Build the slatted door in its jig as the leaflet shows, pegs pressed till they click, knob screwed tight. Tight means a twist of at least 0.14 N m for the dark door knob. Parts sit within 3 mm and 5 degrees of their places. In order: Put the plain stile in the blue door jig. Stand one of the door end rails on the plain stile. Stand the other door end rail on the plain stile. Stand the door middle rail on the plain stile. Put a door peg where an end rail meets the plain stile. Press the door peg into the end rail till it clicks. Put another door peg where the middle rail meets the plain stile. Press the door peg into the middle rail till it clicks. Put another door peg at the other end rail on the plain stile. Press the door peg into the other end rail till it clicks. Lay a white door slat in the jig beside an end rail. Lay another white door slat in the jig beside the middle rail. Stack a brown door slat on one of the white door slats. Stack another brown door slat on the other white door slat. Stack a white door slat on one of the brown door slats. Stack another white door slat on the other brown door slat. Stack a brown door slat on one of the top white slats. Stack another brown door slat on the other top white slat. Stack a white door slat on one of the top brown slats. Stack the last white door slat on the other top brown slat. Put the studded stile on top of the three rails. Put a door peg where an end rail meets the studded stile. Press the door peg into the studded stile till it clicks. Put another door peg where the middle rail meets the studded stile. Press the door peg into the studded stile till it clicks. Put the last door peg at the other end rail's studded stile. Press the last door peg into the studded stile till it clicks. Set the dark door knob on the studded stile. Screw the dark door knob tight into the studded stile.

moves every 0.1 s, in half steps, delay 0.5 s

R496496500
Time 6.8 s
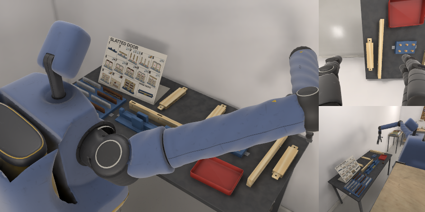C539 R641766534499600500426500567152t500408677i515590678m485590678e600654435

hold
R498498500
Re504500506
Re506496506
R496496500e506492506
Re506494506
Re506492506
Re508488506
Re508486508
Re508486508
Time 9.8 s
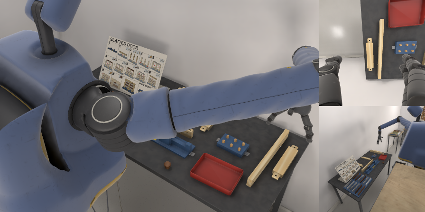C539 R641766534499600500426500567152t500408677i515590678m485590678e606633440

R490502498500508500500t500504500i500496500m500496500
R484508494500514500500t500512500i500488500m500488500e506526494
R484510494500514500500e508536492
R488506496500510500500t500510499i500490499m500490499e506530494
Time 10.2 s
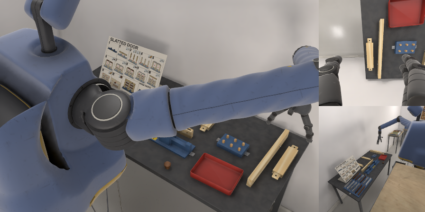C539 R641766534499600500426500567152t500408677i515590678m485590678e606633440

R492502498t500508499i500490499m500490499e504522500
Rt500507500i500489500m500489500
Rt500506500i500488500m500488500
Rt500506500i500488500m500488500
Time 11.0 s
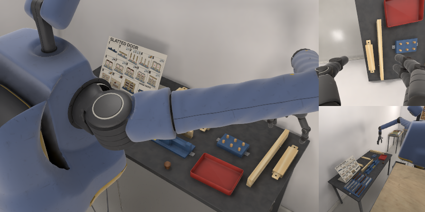C539 R638769533499600499433500574118t500427677i515568678m485568678e607639438

Rt500509500i500488500m500488500 B501514501
Rt500510500i500488500m500488500 B502523502
Rt500509500i500488500m500488500 B502532503
Rt500510500i500488500m500488500 B502540504
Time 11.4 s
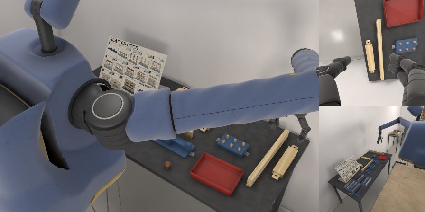C539 R638769533499600499433500574098t500435677i515555678m485555678e607639437

Rt500512500i500488500m500488500 B503547504
Rt500512500i500489500m500489500 B503553505
R498498498t500512500i500495500m500495500 B503559506
Rt500512500i500496500m500496500 B504565506
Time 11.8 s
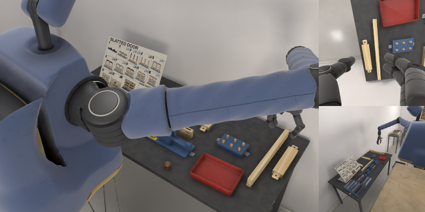C539 R631769541499600500433499574070t500447677i515539678m485539678e600638446

Rt500512500 B504569506
Rt500502499i500497499m500497499 B504571507
Rt500508497i500492498m500492498 B504573507
Rt500502500i500499500m500499500 B504574507
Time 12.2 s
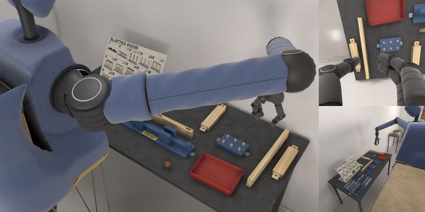C539 R615769559499600499432500573044t500461677i515527678m485527678e586639463

Rt500509498i500495499m500495499 B504574507
Rt500513497i500493498m500493498 B504573507
Rt500499501i500502501m500502501 B504571507
Rt500496502i500506501m500506501 B504567507
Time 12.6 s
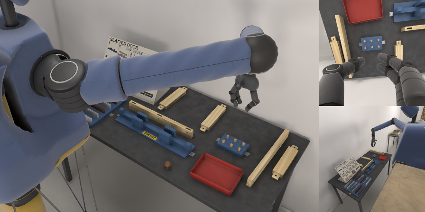C539 R595769580499600499430500572033t500469676i515525678m485525678e570639481

B504563506
Ri500504501m500504501 B503558505
B503552505
B503545504
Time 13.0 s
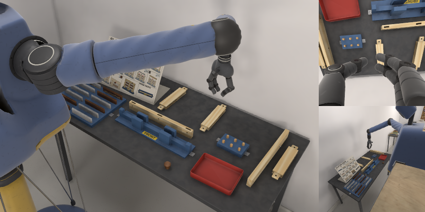C539 R568769608499600499429500570015t500481674i515518676m485518676e543639511

B502537503
B501529503
B501521502
B501513501
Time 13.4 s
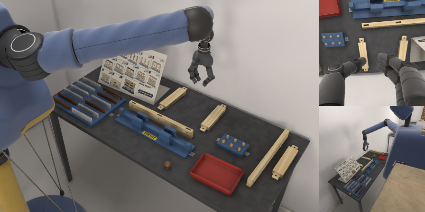C539 R549769628499600499428500569029t500474676i515525678m485525678e525639531

hold
hold
hold
hold
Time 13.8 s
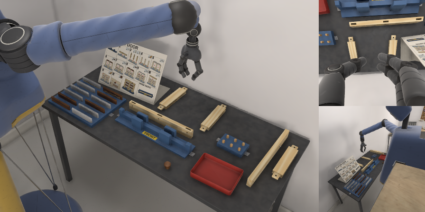C539 R539769638499600499427500569029t500474676i515525678m485525678e517639539

hold
hold
hold
hold
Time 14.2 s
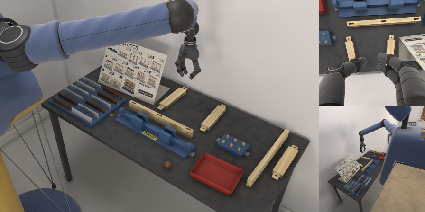C539 R538769639499600499427500569029t500474676i515525678m485525678e514639542

R484510492500516500500
R468528486498532500500
R450548476496552500500
R438562472496568500500e508548486
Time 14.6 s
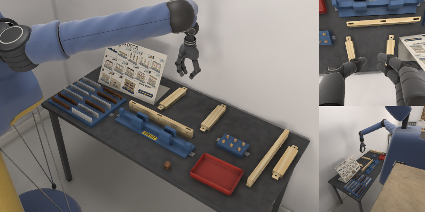C539 R537769639499600499427500569029t500474676i515525678m485525678e514639542

R432570466496578500500e508554484
R430570466496578500500e508556482
R430572466496578500500e506556486
R428574466496580500500e504554490
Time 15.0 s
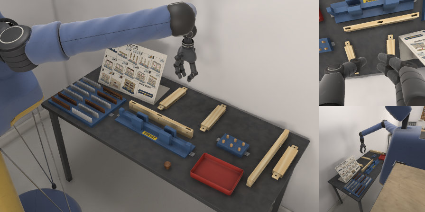C539 R532774637499600498443501582029t500474676i515525678m485525678e515643540

R430576466494580500500
R432572468494576500500
R440574470496566498500
R454568478498550498500
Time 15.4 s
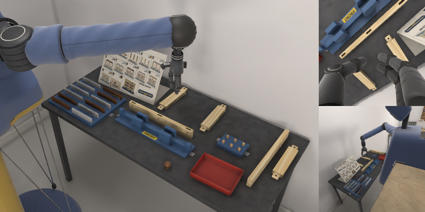C539 R520788631498600496489504599029t500474676i515525678m485525678e516651537

R474554486498528500500e498538508
R490536496e498522512
R496516500500502500500e500510508
hold
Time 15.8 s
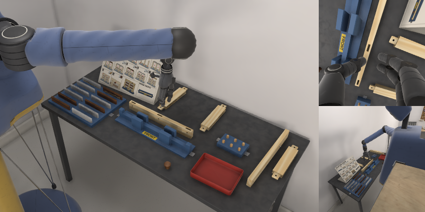C539 R506804624496600493543508590029t500474676i515525678m485525678e517662536

R498496498
hold
hold
hold
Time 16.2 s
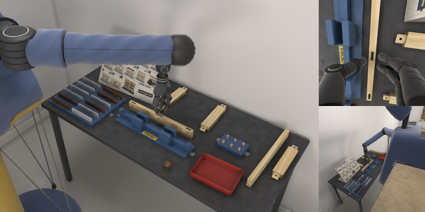C539 R502815621495600492558509581029t500474676i515525678m485525678e517670537

R496496502
R494494502
hold
hold
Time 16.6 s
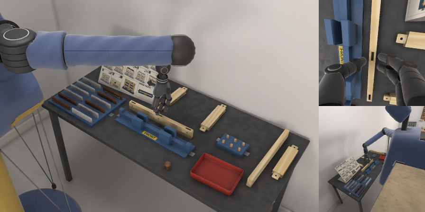C539 R502815621495600492558509581029t500474676i515525678m485525678e517670537

hold
R496512498502500500500
R494528498504502498500
R494538496
R496538498
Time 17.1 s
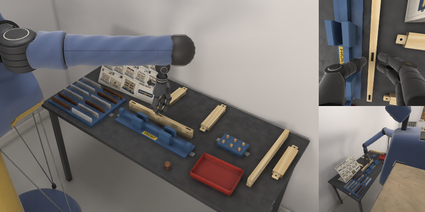C539 R501814621495600492558509581029t500474676i515525678m485525678e517670537

R496532500
R496520500t500503500i500495500m500495500
R498508500t500504500
R498500500t500504500i500495500m500495500
Rt500504501i500494500m500494500
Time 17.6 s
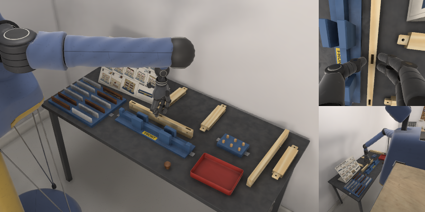C539 R501820621495600494559508580029t500474676i515525678m485525678e516673537

Rt500504501i500494500m500499500
Rt500504499i500496499m500496499
Rt500514494i500490496m500489496
Rt500522489i500483492m500482492
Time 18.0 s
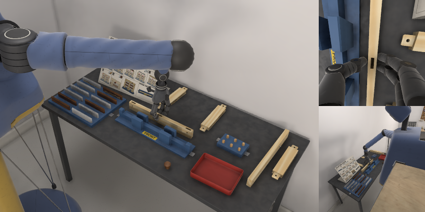C539 R501825621495600494559507580024t500476676i515522678m485522678e516676538

Rt500524488i500481492m500480492
Rt500525488i500479491m500479491
Rm500479492
hold
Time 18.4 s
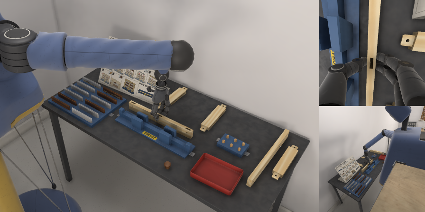C539 R501825621496600494559507580018t500479677i515519679m485519678e516676538

hold
hold
hold
R498494498
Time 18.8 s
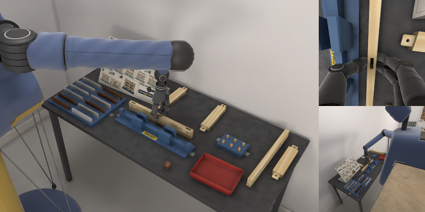C539 R501825621496600494559507580016t500481676i515519678m485519678e516677538

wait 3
R498470500e502484498
R498444500500498500500e502472494
R496422504500488502500e504460488
R492416506500474502500e502456490
R490420508500450504500e502458500
R490422512502432504500e500450504
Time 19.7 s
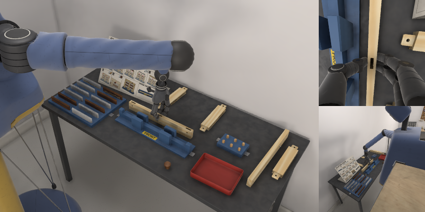C539 R501825621496600494559507580016t500481676i515519678m485519678e516676538

R488440506502422504500e500458504
R490450498502420504500e498466502
R490464488502420504500e500472490
R488478480504420504500e500480482
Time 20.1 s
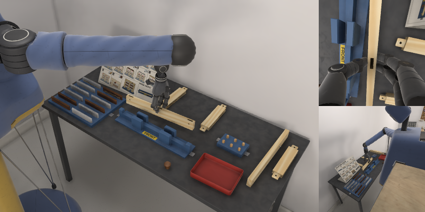C539 R500808622495600494543507590016t500481676i515519678m485519678e517666535

R490488474504420502500e502504470
R490498470504420502500e502524462
R490504466504420500500e502518460
R490504464504420500500e500502466
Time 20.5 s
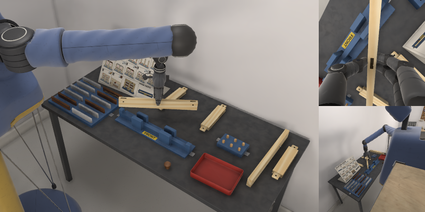C539 R498798622496600494487505599016t500481676i515519678m485519678e517658534

R490502466504420500500e500506464
R488500470504420500500e500524454
R492494472504420500500e500512454
R490498470504420500500e498504462
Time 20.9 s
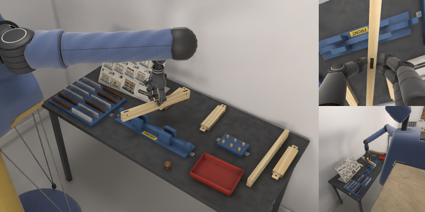C539 R497798616497600496434501576016t500481676i515519678m485519678e517659526

R492492474504420498500e498490466
R490494476504420498500
R490494474502420498500e496514460
R490496472502420496500e496524454
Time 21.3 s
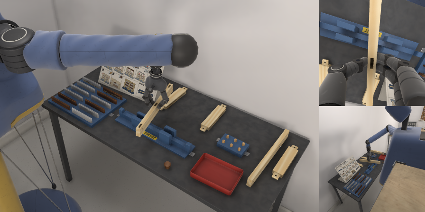C539 R495798610499600498406499534016t500481676i515519678m485519678e517660520

R490498472502424496500e496518460
R492498474502430496500e496502466
R492508478502442496500e496502474
R494508484502456498500e498506482
